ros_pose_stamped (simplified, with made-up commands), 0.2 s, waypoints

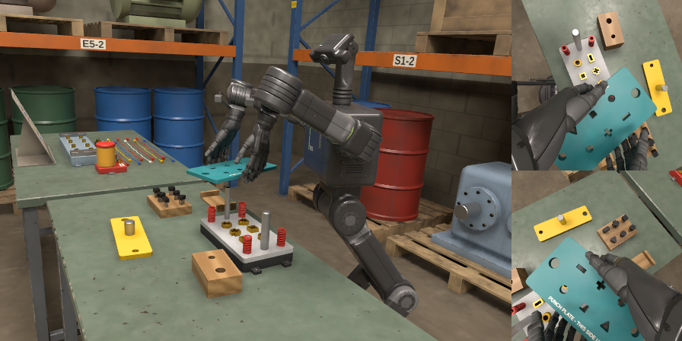R 369 -20 236, -21 59 -78, 67 -49 -56, 24, tips 69 88 87, 31 122 114, 5 130 121, -20 123 115, -44 103 100. L 342 15 250, 60 -48 -63, 21 -67 71, 23, tips 69 -88 86, 31 -122 114, 6 -130 121, -20 -123 115, -44 -103 100. Base. Camera 531 1344 589, -18 -95 -27, -98 17 5
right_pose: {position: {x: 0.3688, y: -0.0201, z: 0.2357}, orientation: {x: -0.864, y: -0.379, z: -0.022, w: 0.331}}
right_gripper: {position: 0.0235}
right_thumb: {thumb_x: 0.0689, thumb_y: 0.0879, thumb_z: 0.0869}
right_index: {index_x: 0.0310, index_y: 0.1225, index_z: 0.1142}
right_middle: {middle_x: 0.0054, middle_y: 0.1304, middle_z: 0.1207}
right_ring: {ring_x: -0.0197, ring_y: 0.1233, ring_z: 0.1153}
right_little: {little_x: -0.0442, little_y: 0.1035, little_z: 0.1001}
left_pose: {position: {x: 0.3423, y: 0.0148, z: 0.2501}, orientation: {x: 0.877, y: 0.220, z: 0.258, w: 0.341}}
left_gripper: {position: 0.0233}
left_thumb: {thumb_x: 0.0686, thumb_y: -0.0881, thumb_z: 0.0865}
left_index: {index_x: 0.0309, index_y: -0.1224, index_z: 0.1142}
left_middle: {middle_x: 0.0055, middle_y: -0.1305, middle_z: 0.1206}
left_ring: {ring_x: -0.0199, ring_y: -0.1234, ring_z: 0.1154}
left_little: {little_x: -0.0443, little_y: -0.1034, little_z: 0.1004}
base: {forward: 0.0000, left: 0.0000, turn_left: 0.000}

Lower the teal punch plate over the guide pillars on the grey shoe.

right_pose: {position: {x: 0.3580, y: 0.0113, z: 0.2370}, orientation: {x: -0.824, y: -0.450, z: 0.010, w: 0.345}}
right_gripper: {position: 0.0085}
right_thumb: {thumb_x: 0.0690, thumb_y: 0.0880, thumb_z: 0.0870}
right_index: {index_x: 0.0310, index_y: 0.1022, index_z: 0.1223}
right_middle: {middle_x: 0.0055, middle_y: 0.1298, middle_z: 0.1206}
right_ring: {ring_x: -0.0197, ring_y: 0.1235, ring_z: 0.1152}
right_little: {little_x: -0.0410, little_y: 0.0891, little_z: 0.1062}
left_pose: {position: {x: 0.3447, y: 0.0250, z: 0.2547}, orientation: {x: 0.844, y: 0.296, z: 0.292, w: 0.337}}
left_gripper: {position: 0.0084}
left_thumb: {thumb_x: 0.0688, thumb_y: -0.0879, thumb_z: 0.0866}
left_index: {index_x: 0.0293, index_y: -0.0983, index_z: 0.1235}
left_little: {little_x: -0.0403, little_y: -0.0894, little_z: 0.1054}
